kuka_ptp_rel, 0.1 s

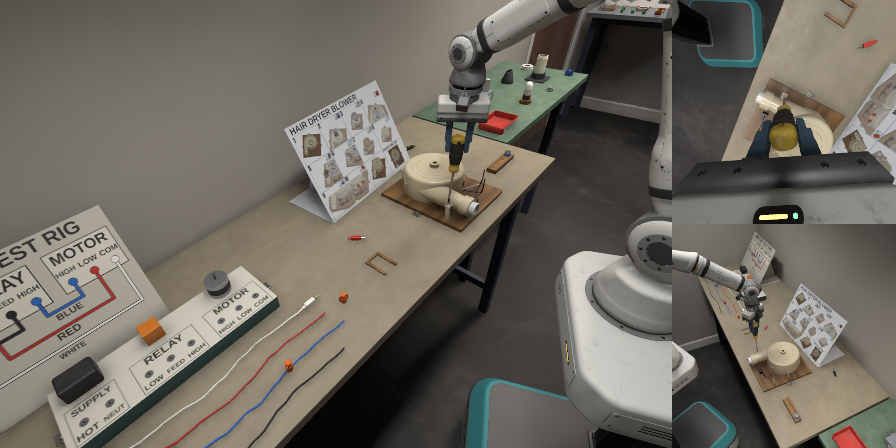R joints 37 14 111 0 55 46, 425 -278 239, 0 0 -100, 99 12 0, 32. Torso joints 555. Base. Camera 395 580 701, 31 -70 -64, -94 -33 -8

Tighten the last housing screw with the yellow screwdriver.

PTP_REL {A1 0.32, A2 0.03, A3 -0.07, A4 0.43, A5 -0.01, A6 -13.27}
GRIP(21.5)
